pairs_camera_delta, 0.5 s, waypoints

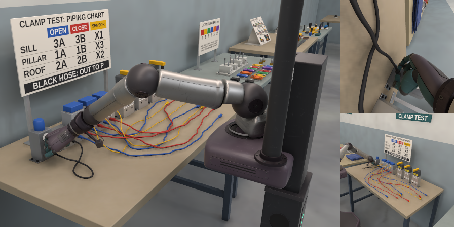R -461 154 1342, -59 45 67, -55 39 -74, 2, tips 17 36 105, 19 61 108, 6 45 62, -11 43 55, -22 43 51. Base. Camera 671, 2 -93 -37

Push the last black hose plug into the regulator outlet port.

position x=-2 y=-2 z=+1 rotation rx=+0.0 ry=+0.0 rz=-0.1 grip=-2 thumb thumb_x=+1 thumb_y=+13 thumb_z=-7 index index_x=+2 index_y=-13 index_z=-7 middle middle_x=+0 middle_y=+0 middle_z=+1 ring ring_x=+1 ring_y=-1 ring_z=+0 little little_x=+1 little_y=-1 little_z=+0 | base forward=+0 left=+0 turn_left=+0.0
